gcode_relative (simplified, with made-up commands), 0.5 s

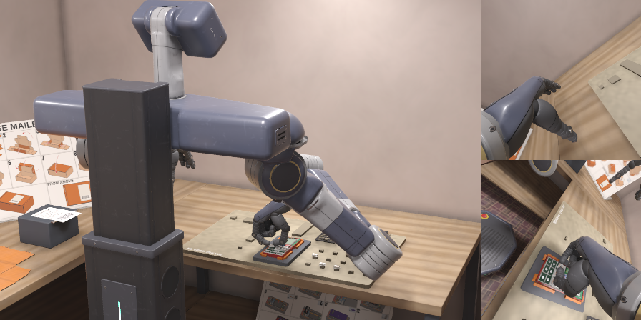R 384 -65 32, 2 -13 -99, 7 99 -12, 2, tips 17 34 106, 18 58 108, 7 44 70, -10 40 62, -22 40 56. L 467 251 161, 26 0 -97, -97 0 -26, 96, tips 15 12 123, 21 -106 124, 4 -106 125, -13 -107 122, -28 -104 102. Base. Camera -1191 -782 760, 86 44 -28, 45 -89 -2

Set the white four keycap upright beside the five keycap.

T1 G91 G1 X-2.9 Y1.6 Z-2.6 A-0.1 B0.4 C0.1 S1.0
T1 M100 (thumb) 0.0 -1.1 0.9
T1 M100 (index) -0.1 2.1 1.0
